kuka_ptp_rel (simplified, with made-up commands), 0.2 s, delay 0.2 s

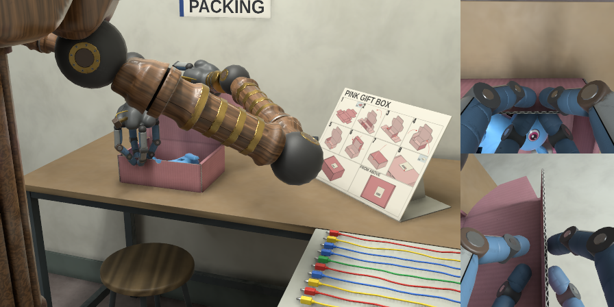R joints 67 60 -87 115 91 -30 34, 744 -105 292, 54 82 -20, 79 -40 47, 33, tips 0 -25 178, 27 0 177, 0 28 178, -23 0 178. L joints 22 91 -106 104 86 -74 38, 610 -19 85, 0 0 -100, -71 70 0, 13, tips 0 17 178, 16 1 178, -1 -16 178, -16 -1 178. Torso joints 310. Base. Camera -758 -822 626, 89 33 -32, 34 -94 -1

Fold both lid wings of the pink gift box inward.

R: PTP_REL {A1 0.01, A2 2.40, A3 0.74, A4 1.19, A5 0.61, A6 -1.74, A7 5.29}
R: GRIP(32.7)
R: SET_middle({middle_x 0.3, middle_y -1.2, middle_z 0.4})
L: PTP_REL {A1 0.15, A2 0.67, A3 0.64, A4 0.44, A5 0.68, A6 -0.48, A7 0.11}
L: GRIP(32.7)
L: SET_thumb({thumb_x 0.0, thumb_y -1.4, thumb_z 0.2})
